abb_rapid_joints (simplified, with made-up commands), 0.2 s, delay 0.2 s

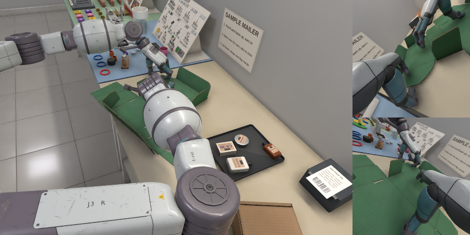R joints 120 38 -93 105 54 -51 55, 802 12 7, 4 13 -99, 90 43 10, 119, tips 21 -42 132, 30 160 130, 6 158 132. L joints 109 36 -69 61 107 -59 -61, 966 184 5, 17 -12 -98, -30 94 -16, 26, tips 24 -26 133, 25 -90 135, 9 -54 93. Torso joints 274. Base. Camera 285 -591 690, 53 51 -68, 73 -68 6
T_ROB_R: MoveAbsJ [120.2,38.0,-92.9,104.8,53.7,-51.4,55.1], v10, fine, tool0;
T_ROB_R: g_MoveTo 119.0;
T_ROB_R: Set_thumb [20.9,-41.6,131.8];
T_ROB_R: Set_index [29.9,159.8,130.2];
T_ROB_R: Set_middle [5.5,158.2,132.4];
T_ROB_L: MoveAbsJ [109.2,35.6,-68.5,61.3,106.9,-59.4,-60.6], v10, fine, tool0;
T_ROB_L: g_MoveTo 26.1;
T_ROB_L: Set_thumb [23.7,-25.8,133.4];
T_ROB_L: Set_index [24.9,-90.3,134.9];
T_ROB_L: Set_middle [8.6,-54.2,92.7];
Set_torso [274.4];
Set_base [0.0,0.0,0.0];

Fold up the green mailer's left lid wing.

T_ROB_R: MoveAbsJ [118.9,38.6,-92.8,105.3,50.2,-49.5,56.3], v30, fine, tool0;
T_ROB_R: Set_thumb [18.6,-36.6,135.8];
T_ROB_R: Set_index [29.8,159.4,131.0];
T_ROB_R: Set_middle [5.8,160.2,131.5];
T_ROB_L: MoveAbsJ [108.8,35.3,-68.4,60.8,106.6,-59.2,-61.0], v20, fine, tool0;
T_ROB_L: g_MoveTo 26.2;
T_ROB_L: Set_index [24.9,-90.1,134.9];
T_ROB_L: Set_middle [8.6,-53.9,93.0];
Set_base [0.0,0.2,0.0];
